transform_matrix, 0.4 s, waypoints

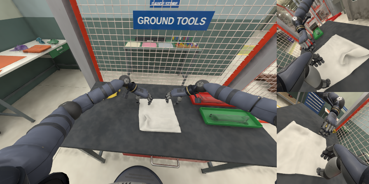R 572 -197 917, 3 10 -99, 24 96 11, 37, tips 15 21 125, 21 72 125, 4 73 125, -13 72 122, -27 74 109. L 549 3 917, 0 -11 -99, 1 99 -11, 57, tips 15 -11 124, 21 -82 125, 4 -83 125, -13 -83 121, -28 -85 109. Base. Head 5 45. Camera 131 7 1447, 70 6 -71, 9 -100 0
right matrix: -0.970 0.241 0.026 0.572 0.242 0.964 0.105 -0.197 0.000 0.108 -0.994 0.917; gripper: 0.037; thumb: 0.015 0.021 0.125; index: 0.021 0.072 0.125; middle: 0.004 0.073 0.125; ring: -0.013 0.072 0.122; little: -0.027 0.074 0.109
left matrix: -1.000 0.013 0.002 0.549 0.012 0.994 -0.111 0.003 -0.003 -0.111 -0.994 0.917; gripper: 0.057; thumb: 0.015 -0.011 0.124; index: 0.021 -0.082 0.125; middle: 0.004 -0.083 0.125; ring: -0.013 -0.083 0.121; little: -0.028 -0.085 0.109
base: 0.000 0.000 0.000
head: 0.086 0.786

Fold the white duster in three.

right matrix: -0.944 0.324 0.064 0.531 0.330 0.931 0.157 -0.193 -0.008 0.169 -0.985 0.912; thumb: 0.014 0.021 0.125; middle: 0.005 0.073 0.125; little: -0.027 0.075 0.109
left matrix: -0.999 0.045 -0.008 0.501 0.046 0.985 -0.167 -0.017 0.001 -0.168 -0.986 0.914; gripper: 0.056; ring: -0.013 -0.082 0.122
